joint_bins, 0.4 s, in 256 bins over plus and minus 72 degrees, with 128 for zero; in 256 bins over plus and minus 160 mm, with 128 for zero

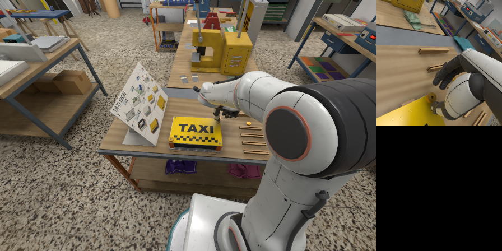R joints -23 10 119 -69 53 91, 599 96 104, 7 -2 -100, 73 -68 7, 39, tips 13 34 177, 34 94 178, 9 95 178, -14 57 94, -30 55 85. Torso joints 507. Base. Head 11 51. Camera 15 172 708, 62 13 -78, 20 -98 0

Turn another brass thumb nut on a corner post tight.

129 133 122 129 128 126 55 133 131 128 128 128 128 128 128 128 128 128 128 128 128 128 128 128 128 128 128 128
